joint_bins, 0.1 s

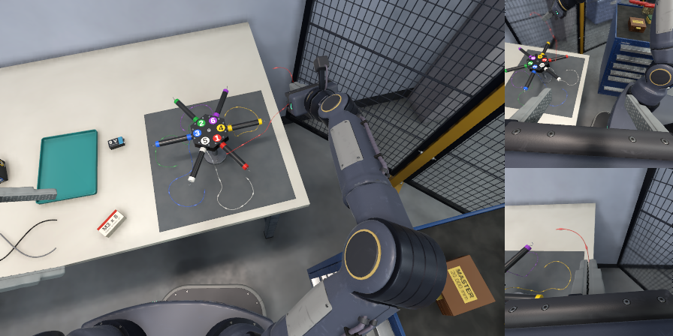R joints 18 30 8 81 24 23 120, 682 -297 1063, 77 27 -58, 34 -94 0, 1. L joints -42 -27 -14 108 12 71 132, 277 114 1256, 25 -73 -63, -95 -32 -1, 110. Torso joints 504. Camera 187 -182 1698, 39 0 -92, -1 -100 0

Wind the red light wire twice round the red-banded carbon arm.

143 133 141 136 135 119 111 7 128 128 128 128 128 128 128 255 128
